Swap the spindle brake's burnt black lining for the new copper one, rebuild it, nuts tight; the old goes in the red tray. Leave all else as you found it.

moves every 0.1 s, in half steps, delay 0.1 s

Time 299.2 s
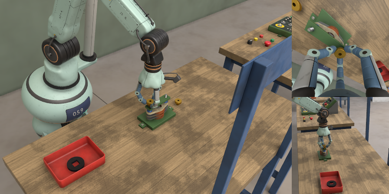C538 R513676462499600500433499426024t500480646i517509646m482509645e449570502

R498500499500608500500
R498500499500608500500t500508497i490495496m508495496
R498500499500608500500t500503499i497498499m503498499
R498500499500594500500t500499500i501500500m500501500
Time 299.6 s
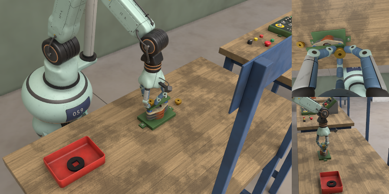C538 R513676461500600500400500498024t500479646i516510646m481509646e449570502

R498500499500518500500t500497500i503502500m498501500
R500500500500436500500t500497500i503502500m498501500
R500500500500400500500
R500500500500392500500
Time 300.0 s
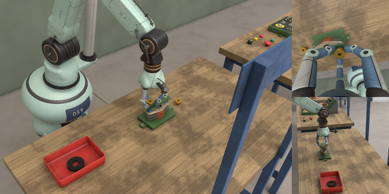C538 R512676461500600500400500492031t500476647i519511646m479510646e449569502

R500500500498392499500i502501500
R500500500498392499500t500499500m500501500
R500500500500394500500
R500500500500392500500m500502500
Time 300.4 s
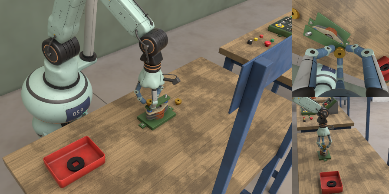C538 R512676461500600500437500422033t500475647i521512646m479511646e449569502

R500500500500392500500
R500500500499392502500m499501500
R500500500499392502500
R502500501500392500500
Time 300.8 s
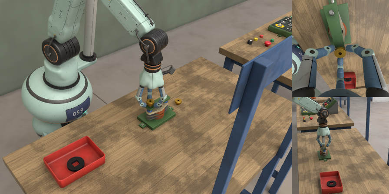C538 R512676461499600499514499401034t500475647i521512646m478512646e449569502

R500498500500394500500
R500498500500392500500i501501500
R500500500500394500500
R500500500500392500500
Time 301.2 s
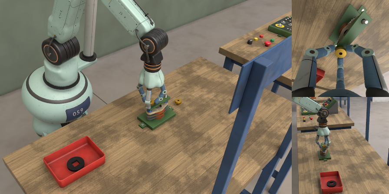C538 R512675461500600500581500442035t500475647i522512646m478512646e449569502

R500500500500392500500
R500500500500392500500
R500500500500392500500
R500500500499394502500
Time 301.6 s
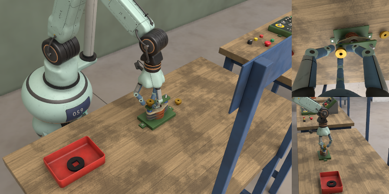C538 R512675461500600500598500520035t500475647i522513646m478512646e449569502

R500500500499392502500
R502500501500392500500
R500500500500392500500
R500500500500392500500t500505500i496498500m504498500
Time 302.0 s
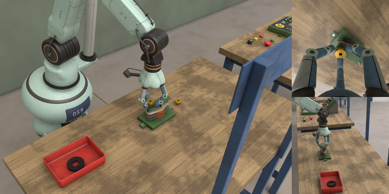C538 R513675462499600500553500585035t500475647i522513646m478512646e449569502

R500498500500392500500
R500498500500400500500t500505500i496498500
R500500500498438499500t500505500i496497500m500501500
Rt500501500i496497500m500501500
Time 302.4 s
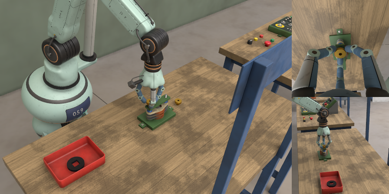C538 R513675461499600500481500598028t500479647i519511647m480511647e449569502

Rt500502499i499499499m501500499
Rt500506497i495497497m507496497
R500500500502508501500t500508496i493496496m509495496
R500500500502544501500t500508497i492495496m509495497
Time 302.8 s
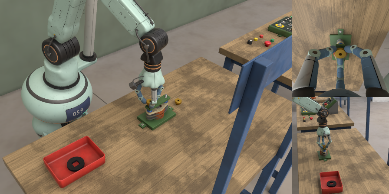C538 R513675461500600499478500598026t500480647i517510646m481511646e449569503

R500500500500584500500t500509497i491495496m509494497
R499500502500604500500t500508497
R500500500500608500500t500509496i489494495m510493495
R500500500500608500500t500510495i488493494m511492494
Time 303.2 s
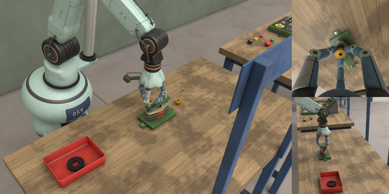C538 R512675462499600500539500592025t500481647i517510646m482511646e449569502

R500500500500608500500t500511495i487493494m512491494
R500500500500608500500i487493493
R500500500500608500500
R500500500500608500500
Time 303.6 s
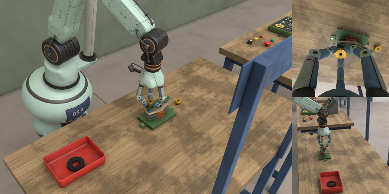C538 R512675462499600500594501535024t500481646i517510646m482511646e449569502

R501500498501608498500
R501500498501606498500
R500498497500608500500
R500500497500608500500
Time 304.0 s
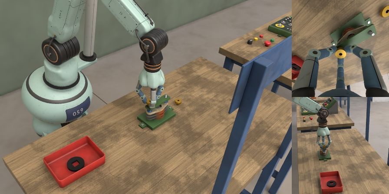C538 R513675462500600500589500455024t500481646i518510646m483511646e449569502

R500500497500606500500
R498498499500606500500
R498500499500608500500
R498500499500608500500i486494493m510491494
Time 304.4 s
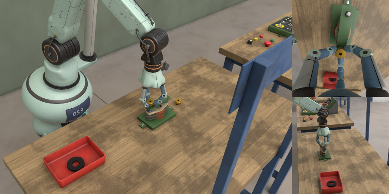C538 R513675462499600500530500405024t500481646i518509646m483511646e449569502

R498498499500610500500
R498500499500608500500
R498500499500606500500
R498498499500608500500
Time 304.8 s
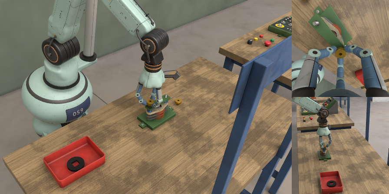C538 R513676462499600500451500413024t500481647i518509646m482510646e449569502

R498500499500608500500
R498500499500606500500
R497498500500608500500t500509497i490495496m508493496
R497500500500608500500t500503499i497498499m503498499
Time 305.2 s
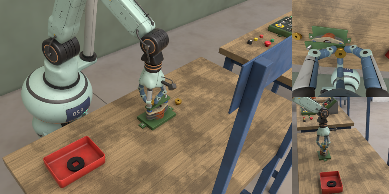C538 R513676462500600500403500476024t500481647i517510646m482510646e449570502

R497500500500592500500t500499500i501500500m499501500
R497500500500518500500t500497500i503502500m497502500
R500500500500436500500t500497500i503503500m497502500
R500500500500400500500t500498499
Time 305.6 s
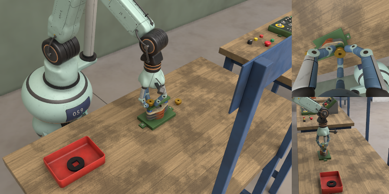C538 R512676462500600500401500511029t500477647i519510646m480511646e449569502

R500500500500392500500i501501500m499500500
R500500500500390500500t500499500
R500500500498392499500t500499500m499500500
R500500500498392499500t500499500i501501500
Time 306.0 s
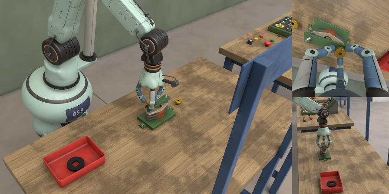C538 R513676462500600500424500435033t500476647i521512646m479512646e449569502

R500500500500392500500
R500500500500392500500
R500500500500392500500
R500500500499392502500
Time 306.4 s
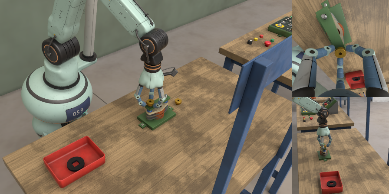C538 R513676462500600500495500400035t500475646i522513646m478512646e449569502

R500500500500392500500
R500500500500392500500
R500500500500392500500
R500500500500392500500
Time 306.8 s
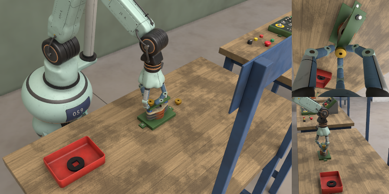C538 R512676462500600500569500428035t500475646i522513646m478512646e449569502

R500500500500392500500
R500500500500392500500
R500500500500392500500
R500500500498392499500
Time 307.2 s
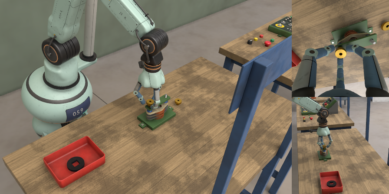C538 R512676462500600500600500501035t500475646i522513646m478512646e449569502

R500500500498392499500
R500500500499392502500
R500500500499392502500
R502500501500392500500
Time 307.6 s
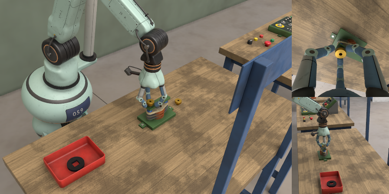C538 R512676462499600500568501573035t500475646i522513646m478512646e449569502

R500500500500392500500t500505500i497498500m504498500
R500500500500394500500
R500500500500400500500t500505500m504498500
R500500500500436500500i497498500m504498500
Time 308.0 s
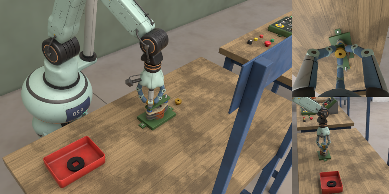C538 R513676462500600500494500600029t500478647i520511646m480511647e449569502

R500500500500478500500t500500499i497498501m500501500
Ri497498501
Rt500504499i498499499m505498498
R500500500500508500500t500509498i493496496m510495496
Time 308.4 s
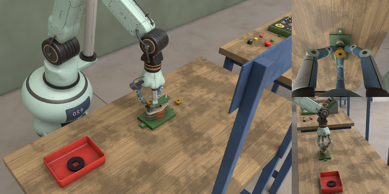C538 R513676462500600500475500597028t500478646i518510647m480511647e449569502

R500500500500544500500t500509497m510494496
R500500500500586500500t500509496i491495495m510493495
R499500502500604500500m509493496
R499500502500608500500i490495495m510493495
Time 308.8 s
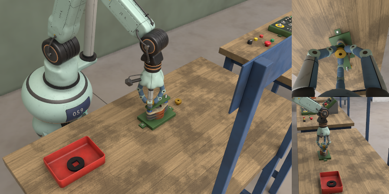C538 R513676462500600500519500598025t500480646i518510646m482511646e449569502

R500498500500608500500t500509496i489494494m511492494
R500498500500608500500t500510496i488494494m513491494
R500500500500608500500t500511495i487493493m513491493
R500500500500608500500
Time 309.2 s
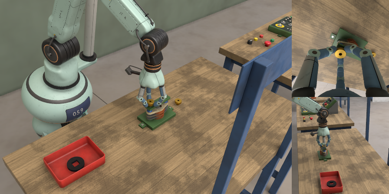C538 R513676462500600499584501554025t500480646i517510646m482511646e449569502

R500498500501610498500
R500498500501608498500
R500498500500608500500
R500498500502608501500
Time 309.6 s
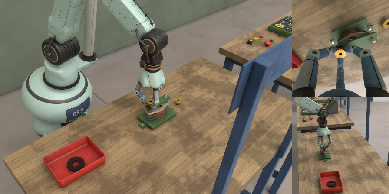C538 R513676462500600499597500476024t500480646i517510646m482511646e449569502

R498500499501610498500
R498500499501610498500
R500498500500608500500
R500498500500608500500
